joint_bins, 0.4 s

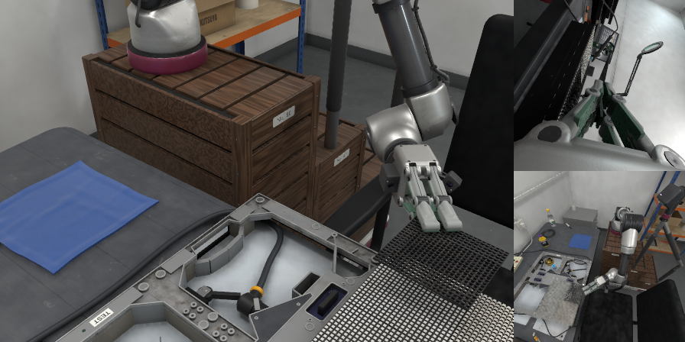R joints -96 63 89 56 -74 67, 423 645 863, 73 68 0, -1 1 100, 2. Camera 992 803 1331, -63 -53 -57, -64 77 -1

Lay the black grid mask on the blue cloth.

133 109 153 173 113 124 1
